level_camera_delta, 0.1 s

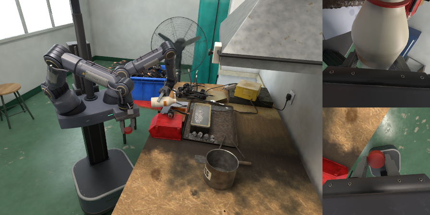R -149 594 799, 0 100 0, -90 0 -44, 38. L 1 738 1325, -44 54 -72, -6 -82 -57, 70. Camera 1592, 1 51 86, 100 -2 0

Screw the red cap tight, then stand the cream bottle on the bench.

R500500500500500500491 L501501500500500513490
